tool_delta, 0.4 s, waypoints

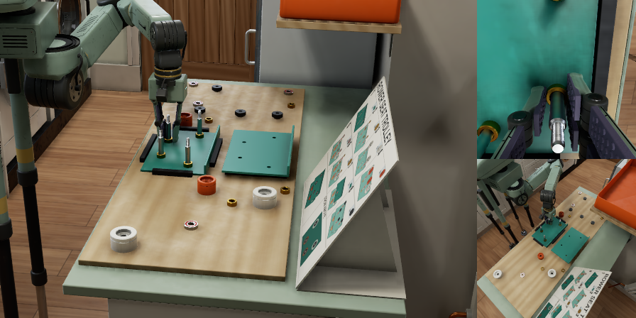R -152 759 1776, 0 100 0, -99 0 12, 19. Base. Camera 796, 1 42 91, 100 -2 0

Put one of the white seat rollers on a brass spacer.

R500500498500500500510 B500500500
